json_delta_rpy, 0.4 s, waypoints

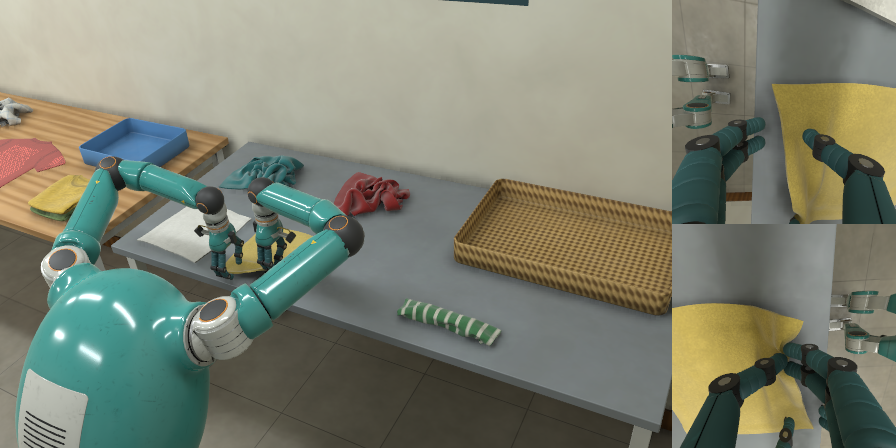R 478 -78 55, 0 1 -100, -100 1 0, 0, tips 0 -5 142, 12 7 145, -12 7 145. L 448 50 33, 11 0 -99, 99 4 11, 40, tips 0 29 146, 12 -28 146, -12 -28 147. Base. Camera -638 -1022 1153, 69 45 -56, 49 -87 -10

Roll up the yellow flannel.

{"right": {"position": {"x": 0.1, "y": 0.0, "z": -0.2}, "thumb": {"thumb_x": 0.0, "thumb_y": 18.3, "thumb_z": -10.4}, "index": {"index_x": 0.0, "index_y": -16.8, "index_z": -8.2}, "middle": {"middle_x": 0.0, "middle_y": -14.7, "middle_z": -7.3}}, "left": {"position": {"x": 4.2, "y": -0.4, "z": -7.9}, "rotation": {"roll": -0.1, "pitch": 8.3, "yaw": 5.2}, "grip": 0.33, "thumb": {"thumb_x": 0.0, "thumb_y": 1.0, "thumb_z": 0.0}, "index": {"index_x": 0.0, "index_y": -0.5, "index_z": 0.0}, "middle": {"middle_x": 0.0, "middle_y": -0.5, "middle_z": 0.0}}, "base": {"forward": 0.0, "left": -0.2, "turn_left": 0.0}}
